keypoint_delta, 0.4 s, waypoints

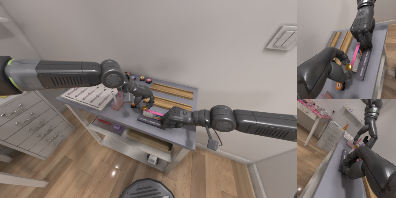R 87 417 244, -40 91 15, -85 -42 32, 0, tips 15 41 121, 24 49 124, 6 49 125, -10 43 56, -22 42 51. L -14 363 311, 0 100 0, -90 0 -44, 27, tips 15 -26 124, 23 -68 125, 6 -68 125, -10 -40 66, -22 -39 59. Base. Head -8 38. Camera 450, 1 71 71, 100 -2 0

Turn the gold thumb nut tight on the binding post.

R500501500501500500501500500t500500500i499499499m500498499r499499500l500500500 L501500499523499483478499517t500500500i500500500m500500500r500500500l500500500 B500500500 E500500
